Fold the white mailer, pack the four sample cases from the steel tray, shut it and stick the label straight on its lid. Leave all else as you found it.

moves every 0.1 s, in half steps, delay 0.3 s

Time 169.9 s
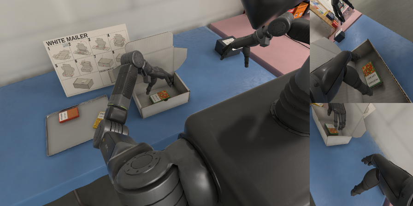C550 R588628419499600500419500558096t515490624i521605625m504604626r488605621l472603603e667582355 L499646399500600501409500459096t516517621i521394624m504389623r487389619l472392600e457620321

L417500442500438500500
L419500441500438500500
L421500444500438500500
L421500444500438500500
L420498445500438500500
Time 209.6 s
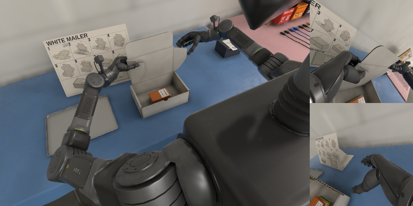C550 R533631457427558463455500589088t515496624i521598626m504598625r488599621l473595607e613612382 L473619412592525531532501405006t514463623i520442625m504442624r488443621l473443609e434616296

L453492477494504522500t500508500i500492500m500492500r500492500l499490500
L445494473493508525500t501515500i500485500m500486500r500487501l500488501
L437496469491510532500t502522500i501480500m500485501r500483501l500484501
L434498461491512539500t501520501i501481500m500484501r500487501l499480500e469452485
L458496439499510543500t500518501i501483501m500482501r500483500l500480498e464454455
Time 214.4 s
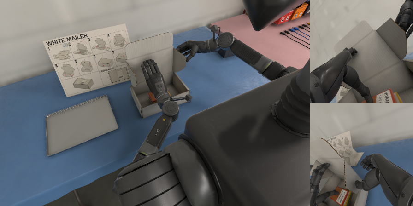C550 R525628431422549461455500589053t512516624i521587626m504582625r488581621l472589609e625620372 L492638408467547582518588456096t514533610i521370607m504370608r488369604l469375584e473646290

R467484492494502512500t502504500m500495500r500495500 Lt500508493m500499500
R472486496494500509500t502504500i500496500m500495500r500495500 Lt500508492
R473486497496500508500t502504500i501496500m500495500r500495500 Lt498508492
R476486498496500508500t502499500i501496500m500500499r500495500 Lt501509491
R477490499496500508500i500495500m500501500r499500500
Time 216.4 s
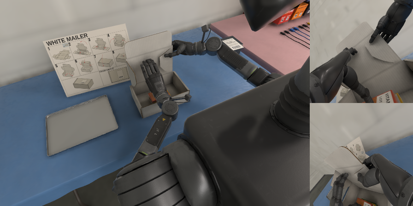C550 R507619426414525456455500589007t516540620i520560624m504564623r488567621l472589609e613627371 L491638409467547582518588457096t515536606i521370607m504369608r488369604l469375584e473646290

Rt501517494i500481493m500496500l500501500 L503486483501498502500e495500494
Rt501519492i498481492m500496499r500498500l500501500 L509460471500498500500e494500489
Rt500520492i497480492m500496499l500501500 L518446460497500500500t500509491
Rt500521491m500495498r500498500l500501500 L522460446489502496500t498502499
L532492429478502491500t498500501
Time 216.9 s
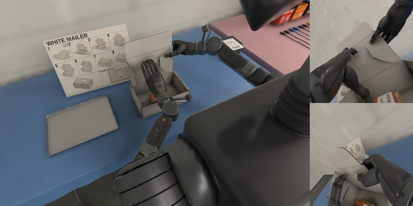C550 R507619427414525456455500589004t516538622i523557625m504558623r488564620l472588610e613627371 L492637407466547581518588456096t517538604i521370607m504369608r488369604l469375584e472646290

L539522419469502488500t498499501e514514455
L546536411462504486500t498499500e518514454
Rt500523490r500498500 L543538414461504484500t500499500e521512457
L530542436458504484500
L516544458454504484500
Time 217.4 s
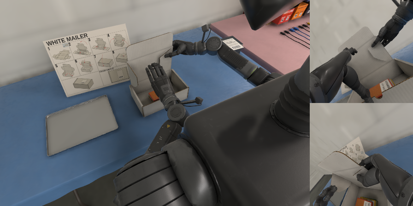C550 R507619427414525456455500589004t516537622i529553625m504557623r488562620l472589609e613626371 L500634391471563572523577441096t515537606i521370607m504369608r488369604l469375584e474648282

Ri491482491m501494497r500498500 L507546470452504486500
L505546474454504484500
Rt501524490i493480490m501493497 L505546479459504485500e507498517
L504546485466502488500e489494523
Rt505524490i499480491m500493497r500498499 L500548490471500491500e478492524
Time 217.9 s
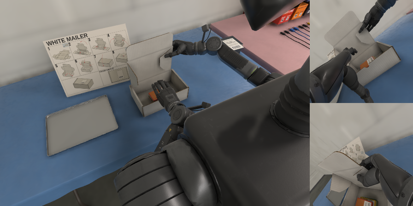C550 R507619427414525456455500589004t514537622i524554625m504557623r488560621l472589609e613626371 L507647376485589542530545416096t515537606i521370607m504369608r488369604l469375584e479650277

L499546496478500494500e485494516
L499528498488500497500
L499508498
hold
hold
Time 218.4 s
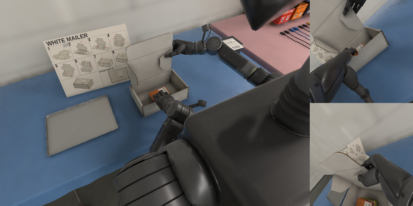C550 R507619427413524456455500589004t512537622i519555625m505557623r488559620l472589609e613626371 L508660372494598517532518407096t515537606i521370607m504369608r488369604l469375584e477649281

hold
R498502504500498497500t504518493i501485493m500494497r500499500 L505506514500494500500
R499502508500494497500t501506498i500495498m500498499 L509514526500488500500
R500502513502492496500t500499500i499500500m500501500r500501500 L508518521500490500500
R501500514504492495500t499499500i498501500m500502500r500502500l500501500 L503520508
R507500512504490492500t499499500i499502500m500502500r500503500l500502499 L499524498
R512500509504484489500t499499499i500502499m500503500r500503500l500503499 L498528497m500503502
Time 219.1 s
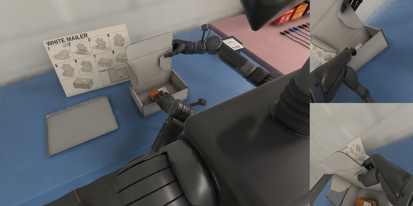C550 R507619427414525455453500588004t513537623i521555625m505557623r488559620l472589609e612626372 L509662375493598516535518408096t515537606i521370607m504369608r488369604l469375584e480649283

R517502510508482487500t500495500i500506499m500506501r500505500l501503499 Li500503502m500505504
R518504511508480487500t501487500i501516499m500512501r500512501l500508497 Li500504503m500507505
R517506510509478488500t502479501i502521499m500515502r500512501l500511495 Li500505503m500508505r500501501
R512506506509476488500t503478500i502518499m499514501r500512501l499512494 L498518497i500506504m500509506
R508508501510476487500t502487500i501507500r500508500l500507496 Lm500510506r500501502
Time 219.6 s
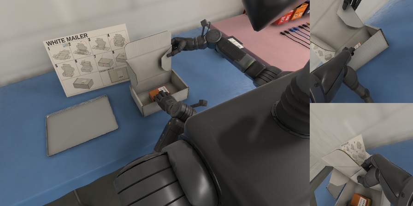C550 R510619430422533447443500582015t512531623i519561625m505561623r488563620l472591609e609621376 L509664376492598520537522410096t515537606i521367605m504365605r488368603l469375584e481649282

R509506498511478492500t501499500r500505500l500503498 Li501506504m500510507
R513504483516484501500t500505501i500498501l499500500 Li501507504m500511507
R515498467519492513500l499500500 Li501507505m500512508r500501501
R517494455520498520500t500503500l499500500 Lm500512508
R519492451522500523500t500501500r500499500l500497501 Lm500513508r500501500
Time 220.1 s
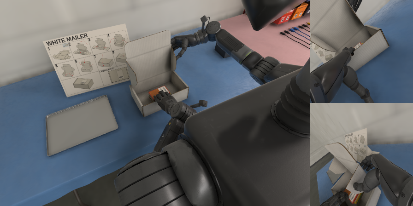C550 R514622431438545436428499569056t515509624i521581625m504578625r488579621l473600604e605614382 L509664377491597521537523410096t515537606i521368605m504366605r487369604l469375584e481649282

R517502453524502522500t500505500i500496500m500499500r500495500l500493503 Li500506505
R517512455525502521500t500509499i500494500m500497500l500490503e538542450 Li500506505m500514508r500501500
R518518457527502520500t501511499i500492500l500487502
R516520458527500517500t501506499i501494499l500487500 Lm500514508r500499500
R513516463524494502500t500502500i501494499m501496500l500488499 Li501507504m500515508
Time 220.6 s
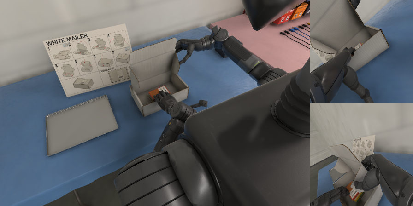C550 R519622421432547443428474565052t515514624i520581625m504579625r488578621l473593608e614624373 L509664377491597522537523410096t515537606i521370606m504367607r488370605l469375584e481649282

R509510471521488485500l500492499
R505506476520486473500t500498500i500497500 Lm500516508
R505506479518484467500m500498500
R503510478515486464500t500497501i500500501 Lm500516508
R502514476516488461500t500495501i500503501m500502500r500503500l500508500
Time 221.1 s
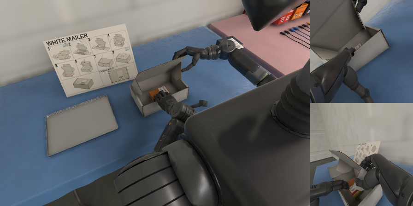C550 R524626412431555453428456554039t515522624i521576625m504576625r488575621l473574609e621630364 L509663377491597522537524410096t515537606i521371607m504368607r487369605l469375584e481649282

R499516476516490461500t500494500i500505500m500504499r500505500l500509500 Lm500516507
R499514478514490462500m500504500l500508500 Li501505503m500517507
R499510486508494474500t500497500 Lm500517508
hold
Li500503503
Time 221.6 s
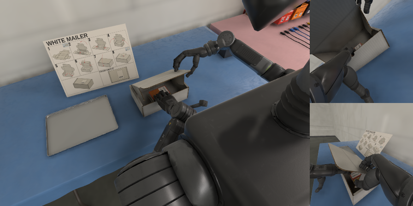C550 R526630406457580457412474540046t515517624i521577626m504579625r488577621l473578609e625621371 L509663377491597522537524410096t515537606i521371608m504368607r487369605l469375584e481649282

Rm500499500 Li500503502
Rm500498500 L500520493489500496500i500502502
L500502487497500500500
L503480483507502502500i501502501
R497500500m500497500 L500464480514508502500i500499499
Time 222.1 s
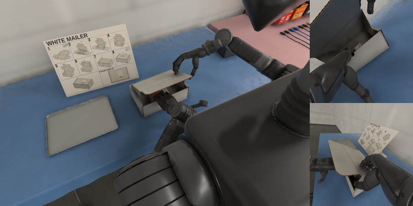C550 R527632404468586459409483537052t515514624i521580625m504582625r488579621l473581609e625618374 L509663377491597522537524410096t515537606i521372608m504369608r487369605l469375584e481649282

L497458475515516497500i500497497m500493497e457494472
L482464459505526486500m500487494e425484463
L464466445493534478500m500487494
Rm499497499 L438470436487538470500i500499500
L419474433485538466500m500497498
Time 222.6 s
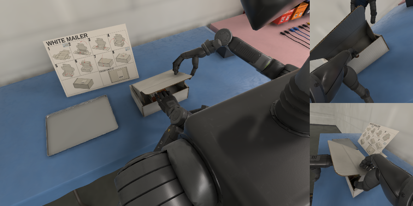C550 R527632404468585459409483537051t515514624i521580625m504581626r488579621l473581609e624619374 L510657372493594533529533410096t515537606i521372608m504380613r488369605l470375584e477649277

L401478436485534466500
Rm500497500 L392480445488530467500
R500502497504494495500 L389476458491522472500
R501510494513482481500 L398466476495512479500
R500520490522470469500 L415454503498502491500
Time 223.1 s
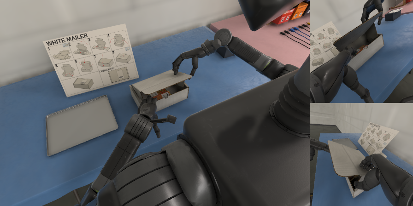C550 R526632404468585459409483537051t515514624i521580625m503579625r488579621l473581609e624619374 L492650356526594520506519402096t515537606i521370607m504370608r488369605l470375584e444633260

R502524489525464464500 L444446532502492506500e475462516
R502524489525464467500 L481446551504484519500
R501522492522466476500m501499500 L531458559503474530500
R502522493519466486500 L571468562503468538500
R504522495518464491500m501500500 L599474564504462542500
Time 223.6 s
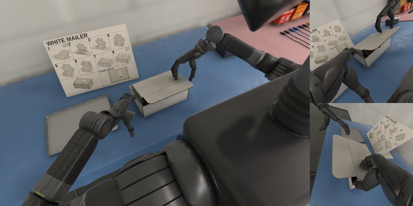C550 R527636403495595470401499514050t515514624i521580625m504578625r488579621l473581609e619614379 L472640355534592517503517401096t515537606i521370607m504370608r487369605l470375584e424606250

R503520498517470493500m500501500 L607484560504464539500
R502510499509484496500 L596502549505476526500
Rm500502501 L578522539502488516500
L564538532
L551538525e539514526
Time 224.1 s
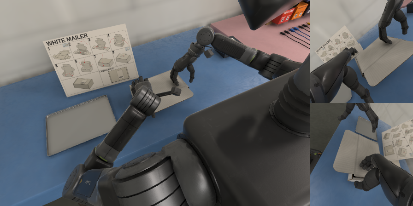C550 R528642402512598488401510487050t515514624i521580625m504578625r488579621l473581609e613612382 L490634371499597523524523406096t515537606i521370607m504370608r488369605l470375584e442629286

L528522511
Rm500503500
hold
hold
hold
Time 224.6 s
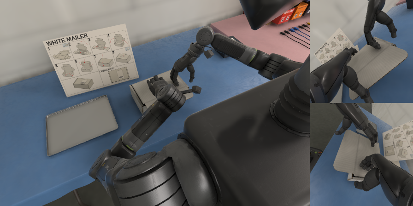C550 R528642403512599488401510486050t515514624i521580625m504578625r488579621l473581609e613611383 L502641378493597523526524407096t515537606i521370607m504370608r488369605l470375584e456635299

Rm499502501
R499500496
L498498497
hold
R499500498
hold
Rt500499500i500502500m501504501r500503500l500502500
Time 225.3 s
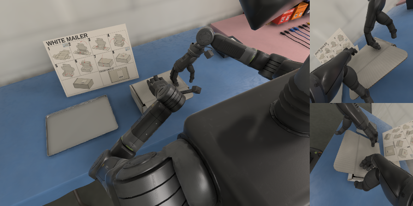C550 R528642402512599488401510486051t515514624i521580625m503580625r488579621l473581609e613611382 L502641378494597523526524407096t515537606i521370607m504370608r488369605l470375584e456635299

Rt500493500i500507500m501510500r500508500l500508500 L496508508
Rt500487500i500512500m501517500r500513500l500512498 L491518522
Rt500483500i500516500m500522499r500514500l500513496 L490518520
R499496498t500487500i500513500m500523498r500512500l500509496 L494510512
R500480497t500492500m500517498r500508500l500507497 L498506504
R499460498 L498504501
